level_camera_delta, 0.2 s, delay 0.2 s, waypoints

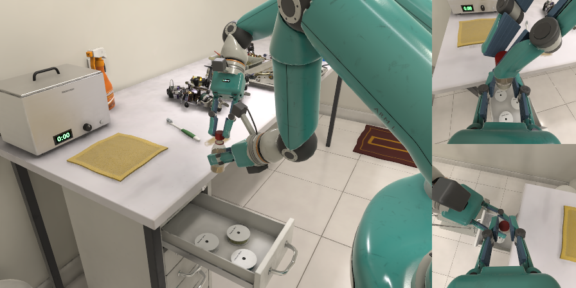R 9 335 694, -18 79 -59, -96 -1 29, 20. L 11 405 695, -60 49 63, 73 0 68, 33. Camera 724, 0 47 88, 100 0 0

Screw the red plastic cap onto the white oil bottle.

R500503500500500500492 L501501500499500499490
